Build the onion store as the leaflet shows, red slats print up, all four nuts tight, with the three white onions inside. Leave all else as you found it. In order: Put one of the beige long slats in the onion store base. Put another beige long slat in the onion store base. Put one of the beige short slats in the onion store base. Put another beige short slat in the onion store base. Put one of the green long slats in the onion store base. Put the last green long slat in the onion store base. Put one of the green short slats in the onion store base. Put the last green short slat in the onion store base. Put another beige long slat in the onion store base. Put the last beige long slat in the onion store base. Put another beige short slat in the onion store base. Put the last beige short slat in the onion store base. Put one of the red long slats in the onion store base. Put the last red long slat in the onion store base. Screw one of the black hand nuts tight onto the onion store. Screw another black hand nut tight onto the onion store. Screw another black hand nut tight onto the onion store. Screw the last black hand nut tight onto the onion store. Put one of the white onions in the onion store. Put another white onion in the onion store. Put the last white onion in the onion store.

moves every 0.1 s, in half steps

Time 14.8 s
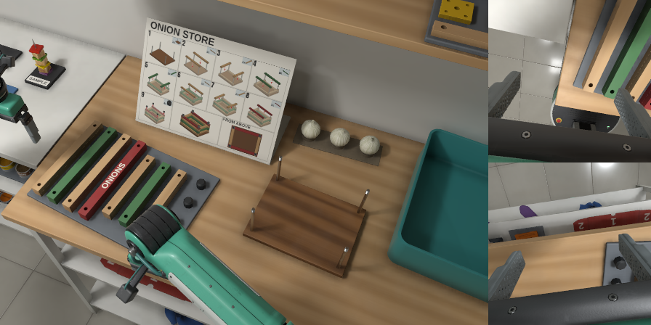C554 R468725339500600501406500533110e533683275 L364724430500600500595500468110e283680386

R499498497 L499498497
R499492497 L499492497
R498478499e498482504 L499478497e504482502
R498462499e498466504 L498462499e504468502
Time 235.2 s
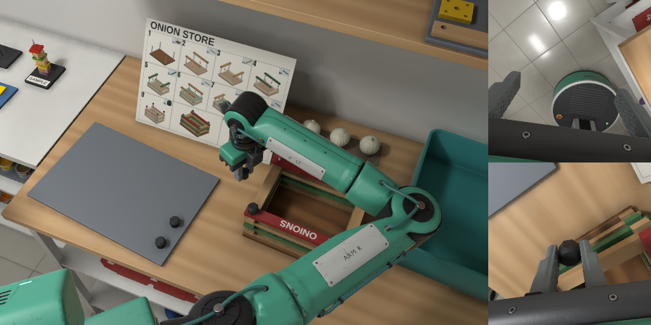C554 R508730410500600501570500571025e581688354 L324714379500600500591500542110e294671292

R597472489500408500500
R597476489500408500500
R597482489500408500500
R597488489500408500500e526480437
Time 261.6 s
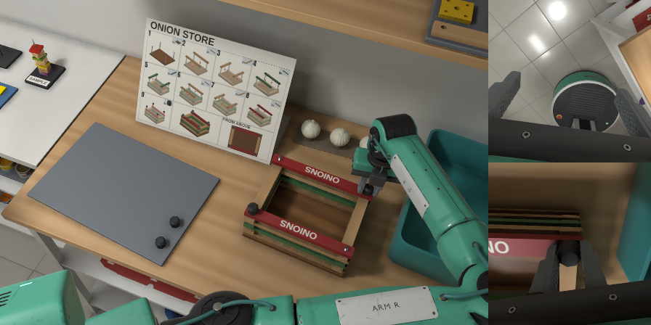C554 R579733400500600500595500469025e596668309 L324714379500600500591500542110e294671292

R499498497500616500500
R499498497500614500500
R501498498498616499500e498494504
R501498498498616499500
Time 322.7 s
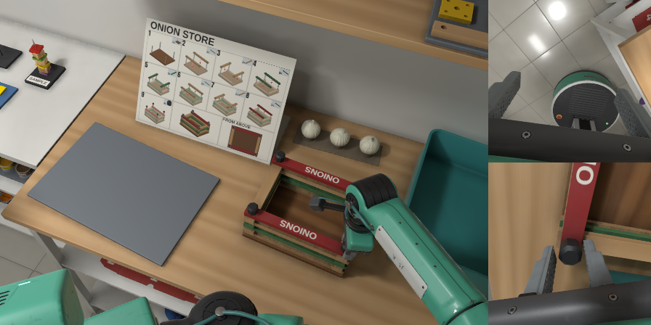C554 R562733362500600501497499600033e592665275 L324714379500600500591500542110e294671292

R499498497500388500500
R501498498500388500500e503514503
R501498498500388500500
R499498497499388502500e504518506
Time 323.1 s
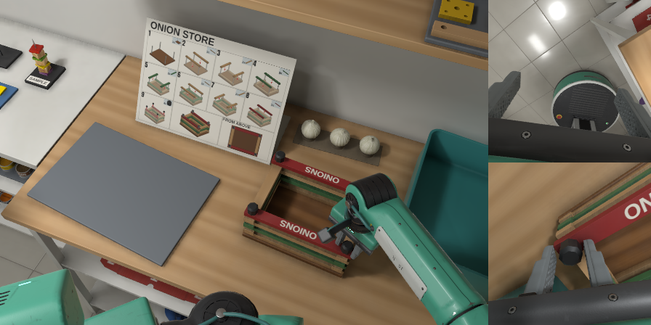C554 R562733362500600500426500567033e593667275 L324714380500600500591500542110e294671292

R499498497499388502500
R499498497502388501500
R501498498502394501500e502512501
R499498497500432500500
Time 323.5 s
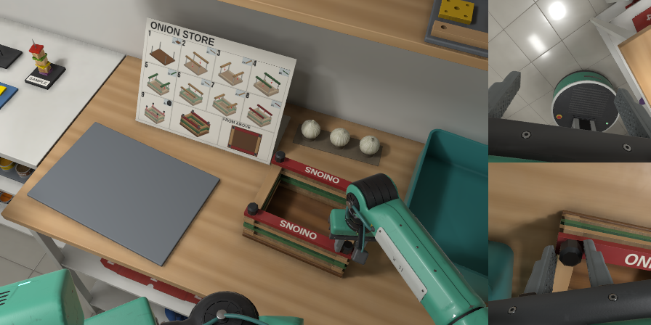C554 R562733362500600501400500497033e593670275 L324714379500600500591500542110e294671292

hold
R499498497500496500500
hold
hold
R501498498501508498467
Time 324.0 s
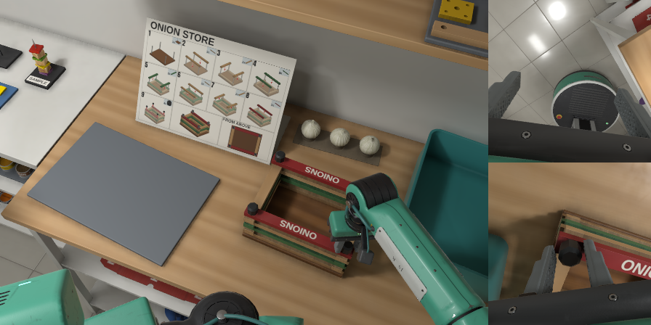C554 R562733362500600500400500492033e593670275 L324714380500600500591500542110e294671292

R500498500501522498500
R500498500500556500500
R500498500500590500500e501494503
R500498500500610500500
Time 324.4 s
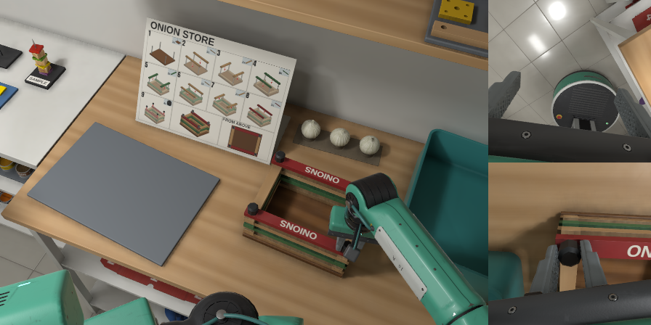C554 R562733362500600500404500529025e593669276 L324714379500600500591500542110e294671292

R501498498501614498500e498488504
R501498498499616497500
R501498498498614499500e500490504
R501498498498614499500
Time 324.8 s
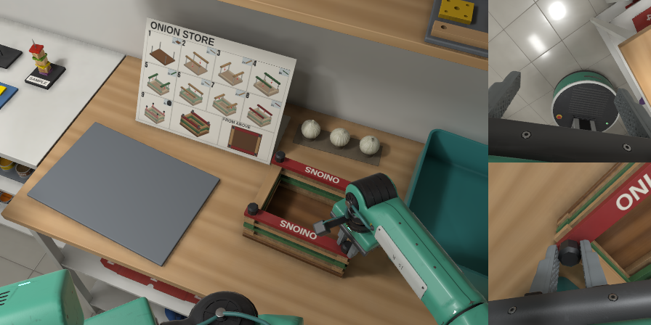C554 R562733362500600501456499590025e593666276 L324714379500600500591500542110e294671292

R501498498498614499500e500488504
R501498498499612497500
R501498498498612499500e499488506
R502498496498612499500
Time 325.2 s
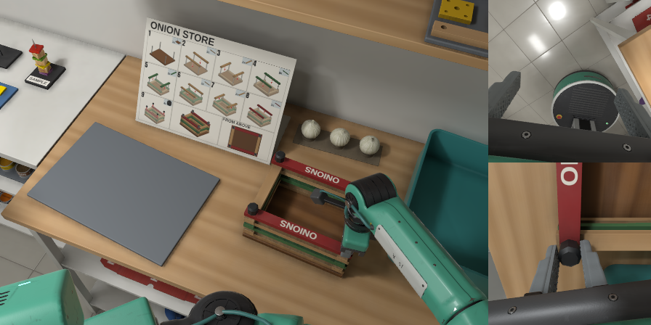C554 R562733363500600501534499594025e592664276 L324714379500600500591500542110e294671292

R502500496498614499500e499488506
R502500496498614499500
R502500496498614499500e498486508
R502500496498612499500
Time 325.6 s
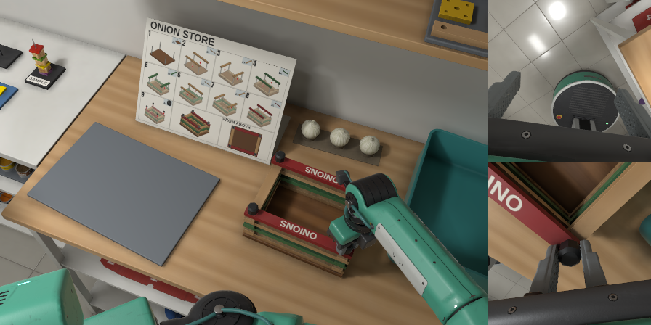C554 R562733363500600501588499548025e592661276 L324714379500600500591500542110e294671292

R500500496498612499500e498484508
R500500496498614499500
R500500496498614499500e498480505
R500500496498612499500
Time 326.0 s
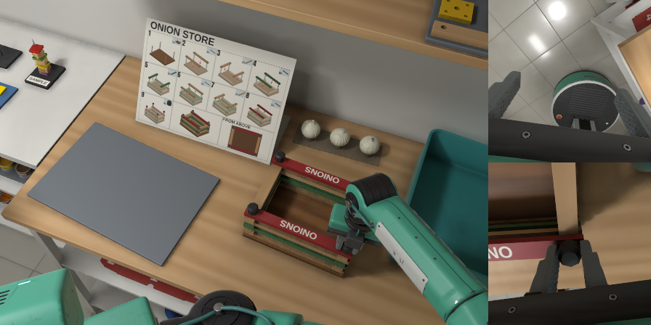C554 R562733363500600501595500469025e591657277 L324714380500600500591500542110e294671292

R500500496498612499500e497484507
R500500496498614499500
R500500496498614499500e497484512
R500500496498612499500
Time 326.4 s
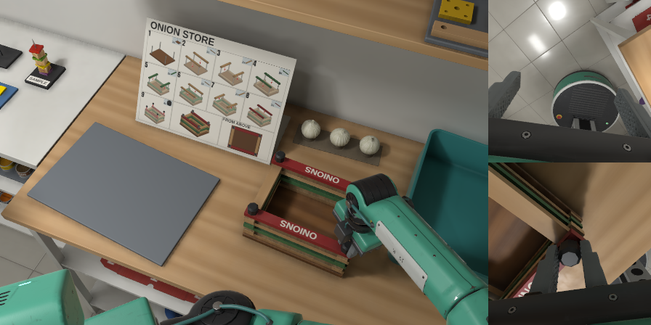C554 R562733363500600501543501410025e590653277 L324714379500600500591500542110e294671292

R500500496498612499500
R500500496497614501500e494478513
R500500496497614501500
R499500497497612501500e496480514
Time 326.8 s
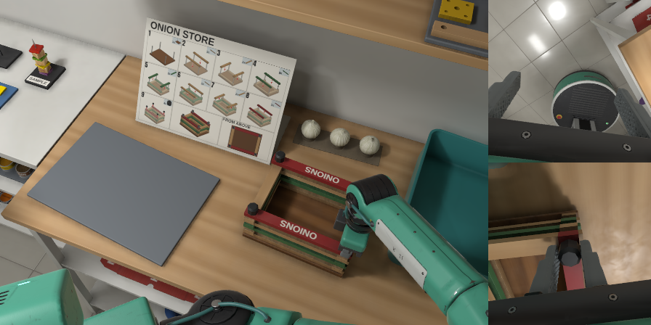C554 R562733363500600501455501411025e588648278 L324714379500600500591500542110e294671292

R499500497497604501500
R499500497497568501500
hold
hold
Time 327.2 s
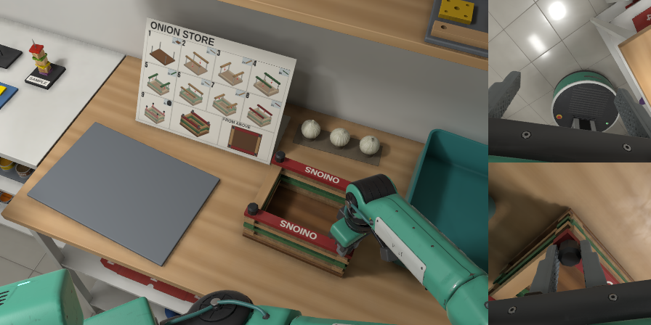C554 R562733363500600501418501443025e587645279 L324714379500600500591500542110e294671292

R499500497500500500500
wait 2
R499500497499490502510
R499500497499474502508e505514504
R501500498500440500500
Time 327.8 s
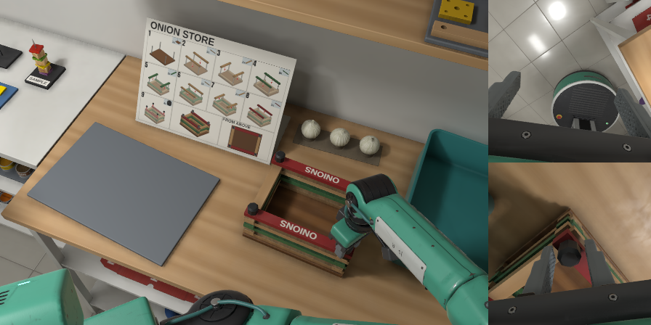C554 R562733363500600500422500437034e588646279 L324714380500600500591500542110e294671292

R501498498500408500500e510524498
R499498497502390501500
R499498497502386501500
R499498497502386501500e508524497
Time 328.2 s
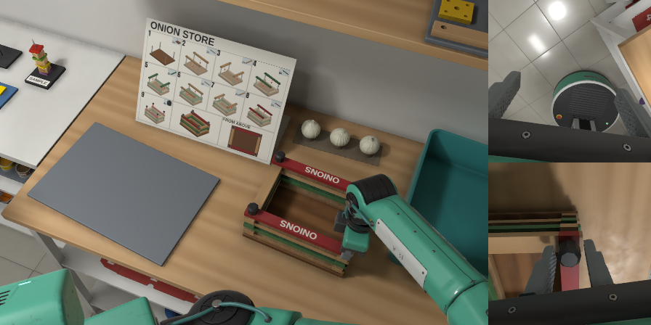C554 R562733362500600500484500401033e589650278 L324714380500600500591500542110e294671292

R499498497500388500500
R501498498500388500500e509526500
R501498498502386501500
R501498498502386501500
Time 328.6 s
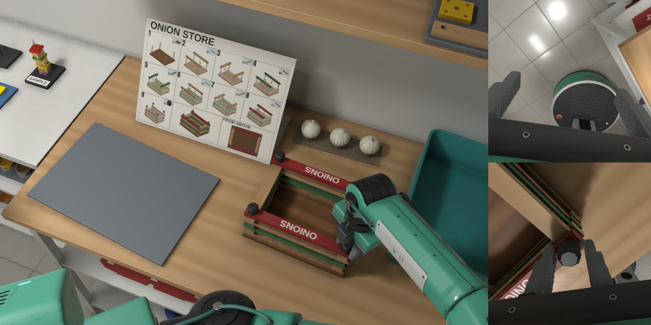C554 R562733363500600500552500415033e590655277 L324714380500600500591500542110e294671292

R499498497502386501500e504518500
R499498497500386500500
R499498497500386500500e506522501
R501498498502388501500
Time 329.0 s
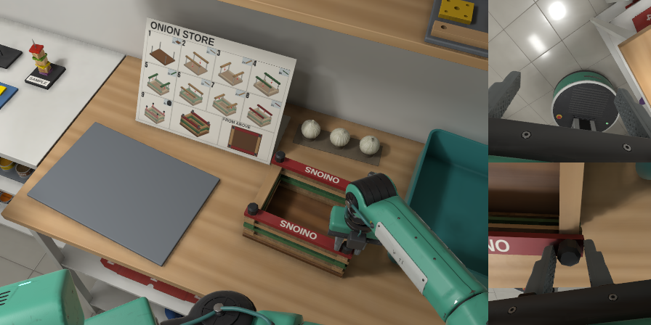C554 R562733363500600500600500490033e591658277 L324714380500600500591500542110e294671292

R499498497502388501500
R499498497500386500500e505516502
R498498499500386500500
R500498500500386500500e506518501
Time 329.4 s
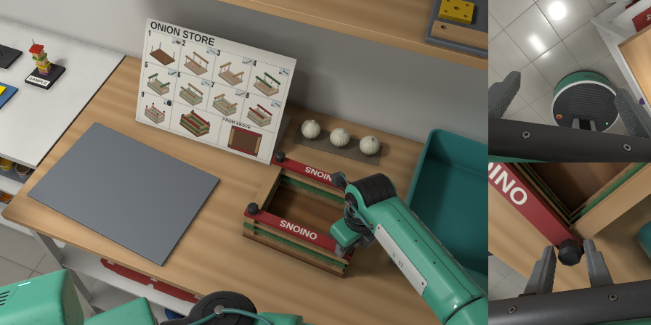C554 R562733363500600500575500566033e592662276 L324714379500600500591500542110e294671292

R501498498500386500500
R499498497501388503500e504520502
R499498497499388502500
R499498497500386500500
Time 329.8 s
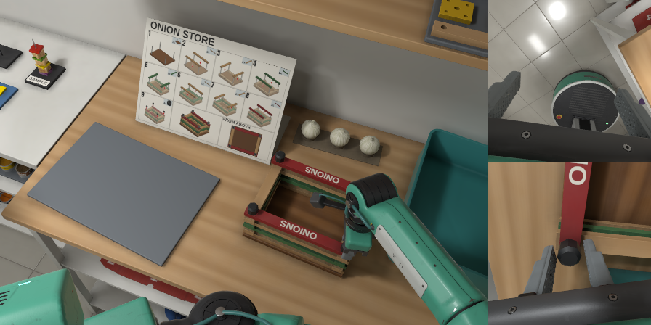C554 R562733363500600500504500600033e593665276 L324714379500600500591500542110e294671292

R499498497502386501500e503514499
R499498497502386501500
R501498498500386500500e504514500
R501498498500386500500
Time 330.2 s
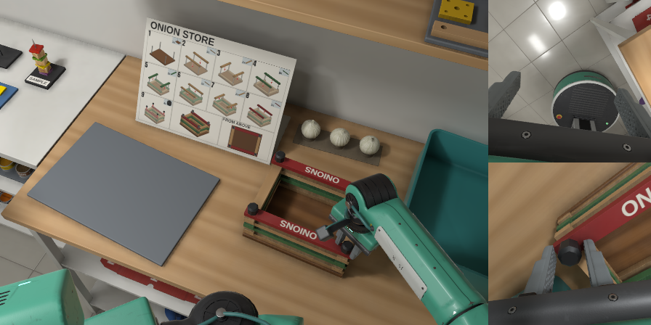C554 R562733363500600501437500578033e593667276 L324714379500600500591500542110e294671292

R499498497500388500500e503514503
R499498497500388500500
R499498497500394500500e504514502
R501498498500432500500
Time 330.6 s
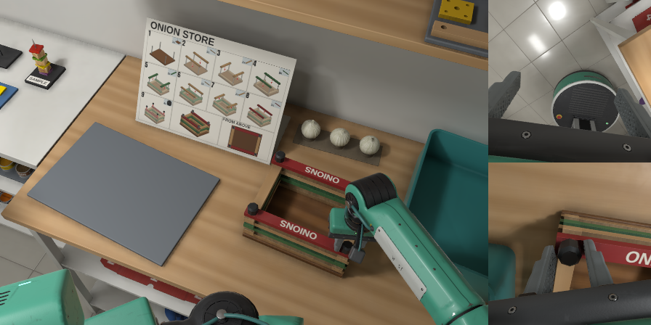C554 R562733363500600500400500499033e593670276 L324714380500600500591500542110e294671292

R499498497500474500500
R499498497500496500500
hold
R499498497500500500467
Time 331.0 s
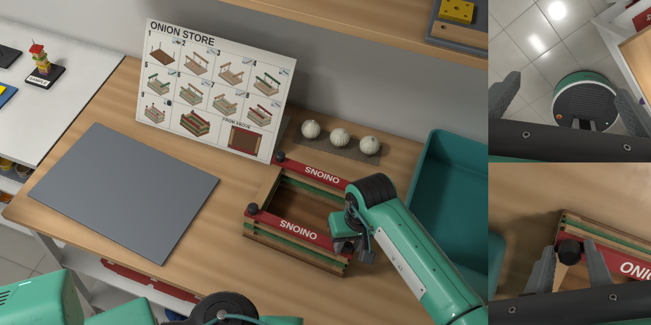C554 R562733363500600500401500487033e594671276 L324714380500600500591500542110e294671292

hold
hold
hold
R501498498500508500500
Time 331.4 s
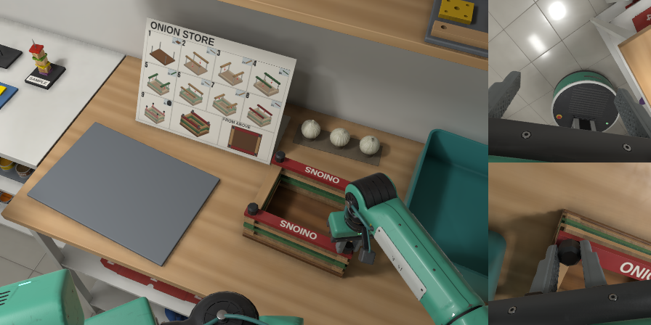C554 R562733363500600500401500487025e594670276 L324714380500600500591500542110e294671292

R501498498500546500500
R501498498500588500500e500490500
R501498498500610500500
R501498498501614498500e499490502
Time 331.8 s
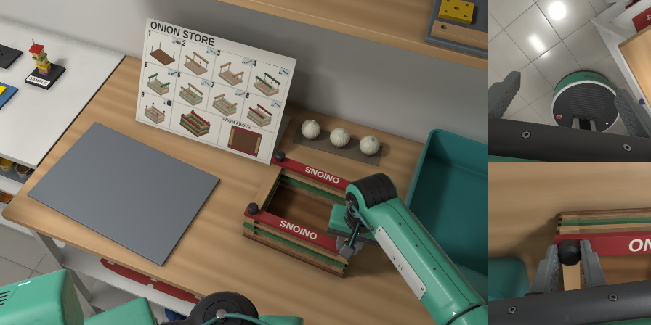C554 R562733363500600500408500538025e593668276 L324714379500600500591500542110e294671292

R499498497501616498500
R499498497498616499500e501490503
R499498497498616499500
R499498497498614499500e500488504
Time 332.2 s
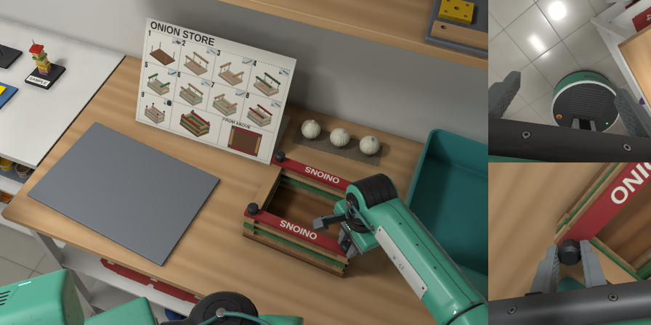C554 R562733363500600501457499590025e593666276 L324714380500600500591500542110e294671292

R499498497498614499500
R499498497498616499500e499488506
R499498497498616499500
R499498497498616499500e499490511
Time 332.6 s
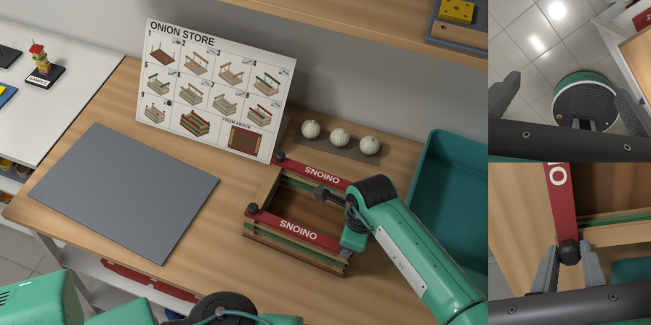C554 R562733363500600501546499589025e592663276 L324714379500600500591500542110e294671292

R499500497498614499500
R499500497498614499500
R499500497497616501500e498484508
R499500497497616501500
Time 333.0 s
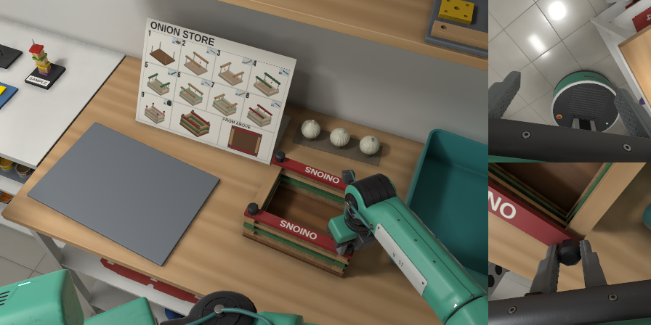C554 R562733363501600501597499526025e592660277 L324714379500600500591500542110e294671292

R501500498500614500500e498488505
R501500498500614500500
R501500498500616500500e498486505
R501500498500616500500
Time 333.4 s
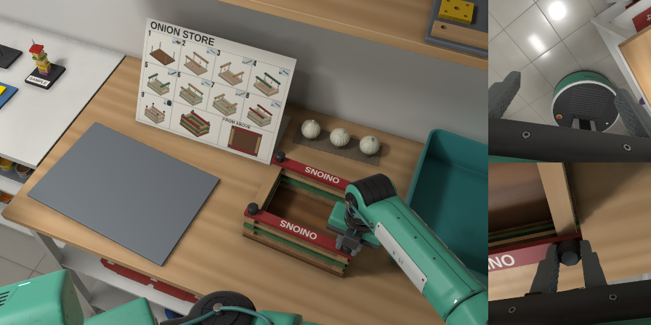C554 R562733363500600501584500446025e591657277 L324714379500600500591500542110e294671292

R501500498498616499500e498486508
R501500498498616499500
R501500498498616499500
R502500496498616499500e494478508
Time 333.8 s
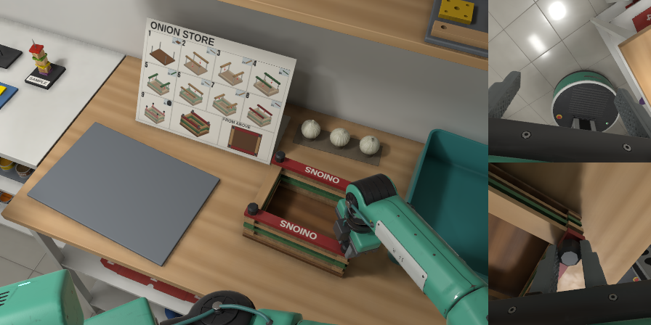C554 R562733363500600501518501402025e590652278 L324714379500600500591500542110e294671292

R502500496498618499500
R500500496498618499500e495478506
R499500497498618499500
R499500497498610499500e495478511
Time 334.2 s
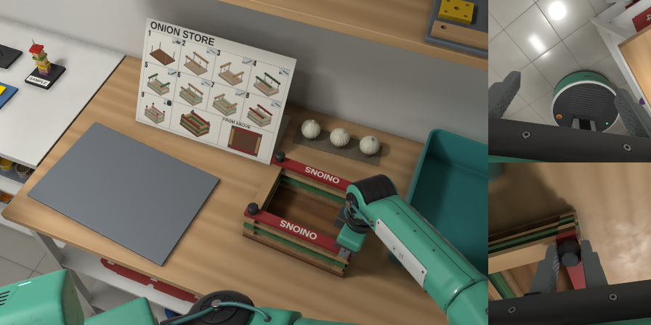C554 R562733363500600501449501414026e588648279 L324714379500600500591500542110e294671292

R499500497498572499500
R499500497500530500500
hold
hold
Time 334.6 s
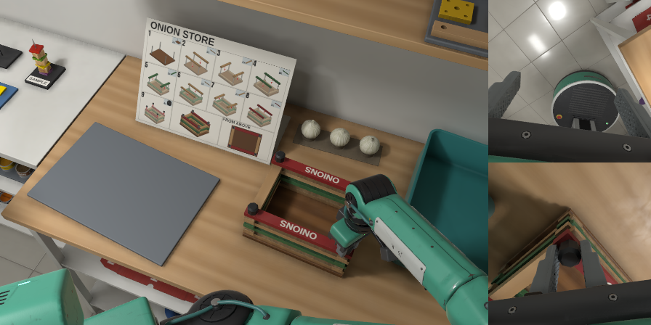C554 R562733363500600501418501442025e588646279 L324714380500600500591500542110e294671292

R499500497500502500540
R499500497500502500540
R501498498500502500535
hold
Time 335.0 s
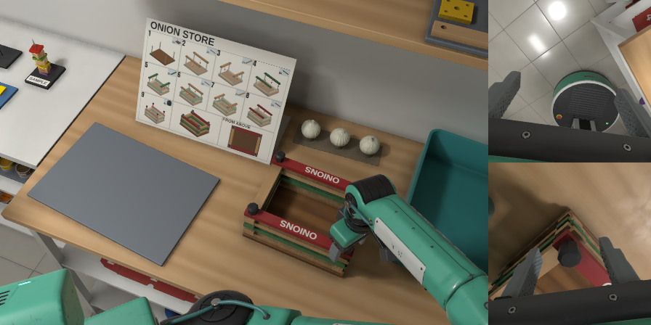C554 R562734363500600500418500443070e588646280 L324714380500600500591500542110e294671292

R499494497
R499482497
R500466500
R501454518500496500500e503502508
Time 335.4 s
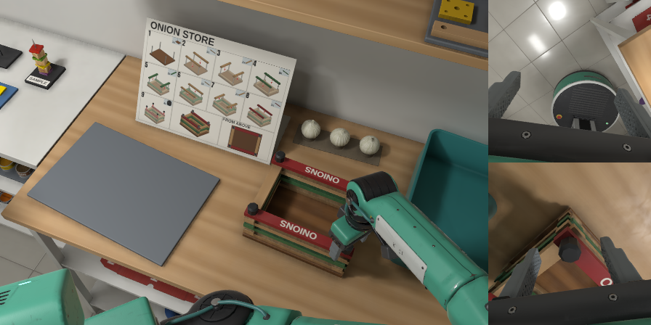C554 R562730363500600500418500443070e587645279 L324714380500600500591500542110e294671292

R503450541500492500500e510508531
R506462573500488500500e520516566
R509480596500484500500e525526595
R512494609500482500500
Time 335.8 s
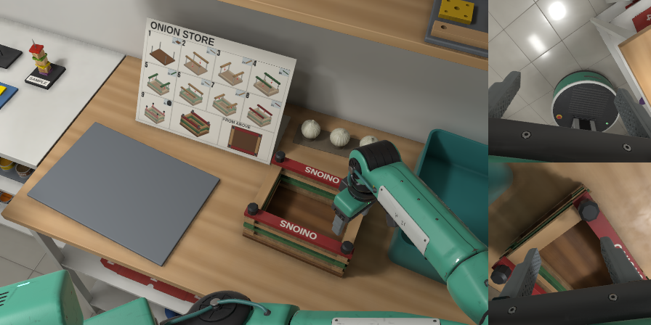C554 R563722377500600500423500437070e590648290 L324714379500600500591500542110e294671292

R516498610500482500500
R519500608500482500500
R523504605503482499500
R527508605503482499500
